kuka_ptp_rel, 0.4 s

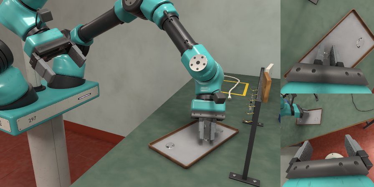R joints -8 4 138 68 -16 115, 439 -234 234, 71 9 -69, -7 -98 -19, 94. L joints -16 65 69 15 34 112, 772 -34 27, 18 -52 -84, -94 -33 0, 19. Camera 902 -656 377, -47 82 -34, 87 49 0

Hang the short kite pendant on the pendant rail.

L: PTP_REL {A1 -1.73, A2 -1.33, A3 -0.56, A4 -5.11, A5 2.45, A6 -4.91}
L: GRIP(13.9)
